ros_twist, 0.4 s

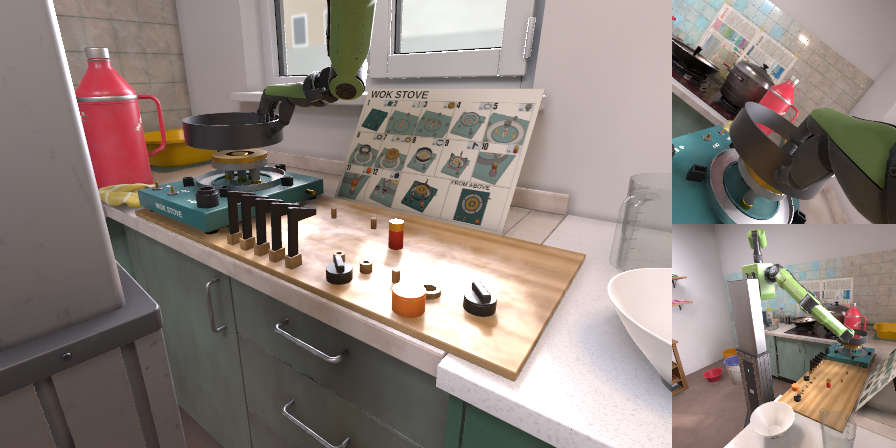R 323 -546 990, 53 11 -84, 81 23 54, 0, tips 15 41 124, 20 55 125, 4 53 126, -13 59 121. Base. Camera -405 -69 1097, 69 -63 -35, -68 -73 -2

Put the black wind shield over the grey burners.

twist: {linear: {x: -0.002, y: 0.006, z: -0.032}, angular: {x: 0.02, y: -0.01, z: -0.11}}
gripper: {position: 0.000}
thumb: {thumb_x: 0.000, thumb_y: 0.000, thumb_z: 0.000}
index: {index_x: 0.000, index_y: 0.000, index_z: 0.000}
middle: {middle_x: 0.000, middle_y: 0.000, middle_z: 0.000}
ring: {ring_x: 0.000, ring_y: 0.000, ring_z: 0.000}
cmd_vel: {linear: {x: 0.000, y: 0.000}, angular: {z: -0.002}}
